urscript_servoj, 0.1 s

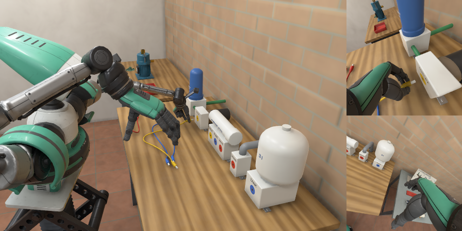R joints 17 124 34 117 -62 78 -139, 386 -244 436, 0 0 -100, 100 0 0, 96, tips 15 -12 123, 21 106 124, 4 106 125, -13 107 122, -28 104 102. L joints 81 74 -86 80 53 -76 129, 531 582 47, 37 -3 -93, 28 -95 14, 10, tips 15 -33 124, 24 -58 126, 6 -58 125, -10 -43 56, -22 -42 51. Torso joints 240. Base. Camera 438 -841 793, 1 89 -45, 100 -1 -1
servoj([0.2954, 2.1634, 0.5865, 2.0357, -1.0871, 1.3695, -2.4190]) # right
rq_move(0) # right
set_thumb([0.015, -0.012, 0.123]) # right
set_index([0.021, 0.106, 0.124]) # right
set_middle([0.004, 0.106, 0.125]) # right
set_ring([-0.013, 0.107, 0.122]) # right
set_little([-0.028, 0.104, 0.102]) # right
servoj([1.4166, 1.2854, -1.5030, 1.3998, 0.9177, -1.3317, 2.2526]) # left
rq_move(229) # left
set_thumb([0.015, -0.033, 0.124]) # left
set_index([0.024, -0.058, 0.126]) # left
set_middle([0.006, -0.058, 0.125]) # left
set_ring([-0.010, -0.043, 0.056]) # left
set_little([-0.022, -0.042, 0.051]) # left
set_torso([0.240])
set_base([0.000, 0.000, 0.0000])

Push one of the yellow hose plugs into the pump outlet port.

servoj([0.2944, 2.1635, 0.5863, 2.0351, -1.0873, 1.3689, -2.4194]) # right
servoj([1.4369, 1.2304, -1.4910, 1.3185, 0.9399, -1.3652, 2.1807]) # left
rq_move(255) # left
set_thumb([0.016, -0.048, 0.119]) # left
set_index([0.022, -0.048, 0.123]) # left
set_middle([0.006, -0.053, 0.123]) # left
set_little([-0.021, -0.041, 0.052]) # left
set_base([0.000, 0.000, -0.0003])
